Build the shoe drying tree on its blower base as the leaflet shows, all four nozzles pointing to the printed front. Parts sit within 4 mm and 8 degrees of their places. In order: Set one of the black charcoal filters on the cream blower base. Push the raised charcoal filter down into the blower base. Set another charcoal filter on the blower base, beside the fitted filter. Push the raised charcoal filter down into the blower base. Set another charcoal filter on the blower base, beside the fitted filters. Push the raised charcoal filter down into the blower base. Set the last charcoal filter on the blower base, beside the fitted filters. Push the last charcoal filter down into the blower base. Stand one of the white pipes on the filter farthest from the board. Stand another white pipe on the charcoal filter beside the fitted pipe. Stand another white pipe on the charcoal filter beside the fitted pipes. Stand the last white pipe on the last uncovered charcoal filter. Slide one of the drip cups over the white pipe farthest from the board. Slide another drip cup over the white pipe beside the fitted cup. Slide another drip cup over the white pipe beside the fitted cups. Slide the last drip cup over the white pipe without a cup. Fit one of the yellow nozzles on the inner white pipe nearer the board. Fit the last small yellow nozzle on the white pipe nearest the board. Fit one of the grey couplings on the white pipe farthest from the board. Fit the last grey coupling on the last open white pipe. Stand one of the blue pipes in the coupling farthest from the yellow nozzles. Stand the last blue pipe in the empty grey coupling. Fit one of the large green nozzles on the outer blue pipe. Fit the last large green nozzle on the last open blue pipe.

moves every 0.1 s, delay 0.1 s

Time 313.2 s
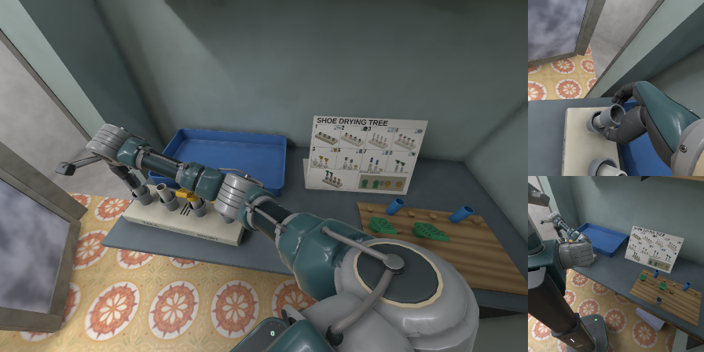C549 R388617350498600499429499571055t515511624i524581625m506581625r490541561l478539556e484590312 E463548

Rr500500502l501500502
Rr500500502
hold
Rr500500502l500500502
hold
R500492499
R501479498r500499501
R509468499e502488509
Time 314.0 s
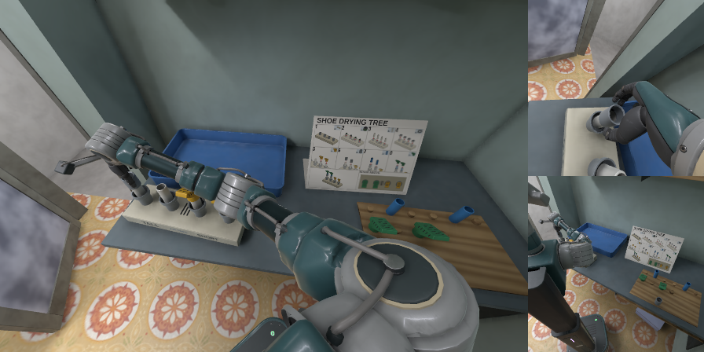C549 R388613350498600499429499571055t515512624i524582625m506582625r490541565l478539559e483589312 E463548

R524465499e515493515
R540472501
R553484502499500500500
R559496503
R561501503498501499500
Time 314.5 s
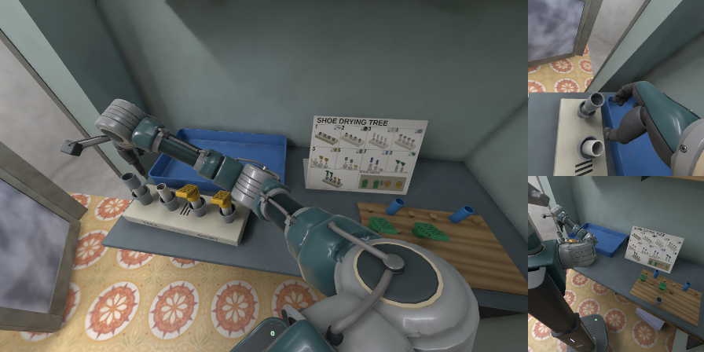C549 R405602350497600499429499571055t515512624i524582625m506582625r490540566l478539559e493590319 E463548

R561503502
R561503502498501499500
R561503502498501499500
R561502502498501499500
R561503502498501499500
